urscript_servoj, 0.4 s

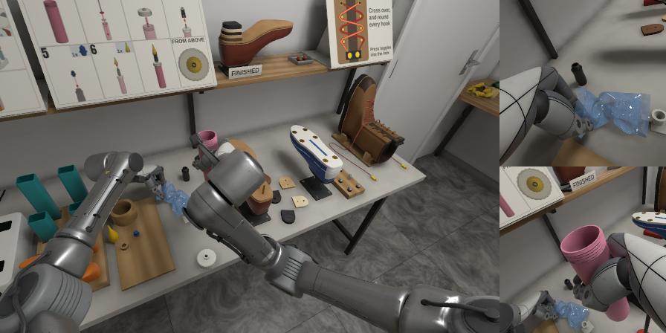R joints 51 -5 -26 114 -23 -116 99, 649 -10 284, 61 46 -65, 58 -81 -4, 0, tips 18 43 131, 24 57 132, 6 59 133, -11 72 131. L joints 68 28 -48 55 86 -61 -8, 811 78 39, -19 -21 -96, -73 68 0, 0, tips 17 -41 135, 18 -56 136, 7 -49 67, -11 -47 60. Torso joints 626. Base. Camera 176 118 713, 64 -37 -67, -44 -89 7
servoj([0.8887, -0.0929, -0.4565, 1.9917, -0.3969, -2.0214, 1.7280]) # right
rq_move(255) # right
set_thumb([0.018, 0.043, 0.131]) # right
set_index([0.024, 0.057, 0.132]) # right
set_middle([0.006, 0.059, 0.133]) # right
set_ring([-0.011, 0.072, 0.131]) # right
servoj([1.1811, 0.4825, -0.8444, 0.9683, 1.4933, -1.0561, -0.1416]) # left
rq_move(255) # left
set_thumb([0.017, -0.041, 0.135]) # left
set_index([0.018, -0.056, 0.136]) # left
set_middle([0.007, -0.049, 0.067]) # left
set_ring([-0.011, -0.047, 0.060]) # left
set_torso([0.626])
set_base([0.000, 0.000, 0.0000])

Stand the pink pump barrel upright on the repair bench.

set_thumb([0.019, 0.054, 0.128]) # right
set_index([0.023, 0.051, 0.130]) # right
set_middle([0.006, 0.059, 0.132]) # right
set_ring([-0.011, 0.070, 0.130]) # right
servoj([1.1817, 0.4800, -0.8478, 0.9656, 1.4850, -1.0514, -0.1343]) # left
rq_move(254) # left
set_thumb([0.018, -0.056, 0.130]) # left
set_index([0.020, -0.041, 0.130]) # left
set_middle([0.007, -0.049, 0.068]) # left
set_ring([-0.011, -0.046, 0.060]) # left
set_base([0.000, 0.000, -0.0001])
